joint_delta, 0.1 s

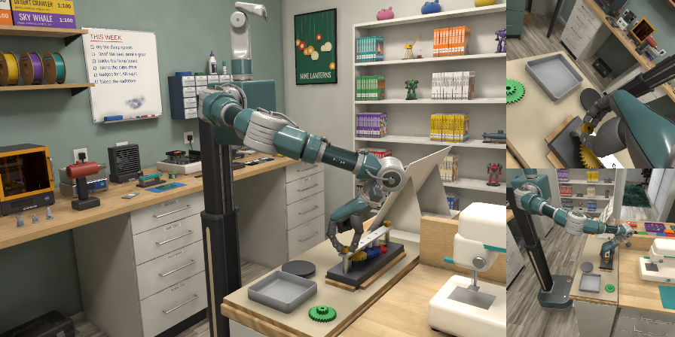R joints 80 29 -102 56 101 -107 -166, 543 -230 118, -1 0 -100, -97 -22 0, 15, tips 15 31 124, 23 61 125, 5 61 124, -10 43 56, -22 42 51. Torso joints 839. Base. Camera 990 -1192 550, -59 78 -20, 80 60 -5

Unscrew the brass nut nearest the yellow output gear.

R508493477507496503472502t500500500i500502500m500501500r500499500l500500500 B500500500
